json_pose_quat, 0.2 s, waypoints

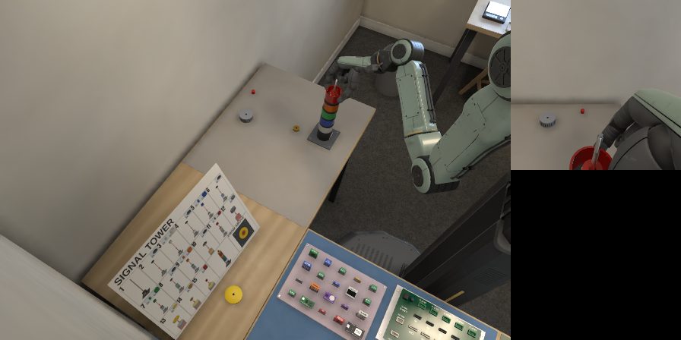R 455 -244 243, 22 37 -90, 86 -52 0, 30, tips 19 22 148, 19 88 150, 8 53 76, -13 51 68. Base. Camera 264 647 1178, 25 -46 -85, -88 -47 -1
{"arm": {"position": [0.455, -0.244, 0.243], "rotation": [0.107, -0.850, -0.480, -0.190], "gripper": 0.030, "thumb": [0.019, 0.022, 0.148], "index": [0.019, 0.088, 0.150], "middle": [0.008, 0.053, 0.076], "ring": [-0.013, 0.051, 0.068]}, "base": [0.000, 0.000, 0.000]}

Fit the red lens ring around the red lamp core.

{"arm": {"position": [0.455, -0.244, 0.238], "rotation": [0.106, -0.850, -0.480, -0.190], "gripper": 0.015, "thumb": [0.021, 0.033, 0.147], "index": [0.021, 0.078, 0.148], "ring": [-0.013, 0.051, 0.067]}}
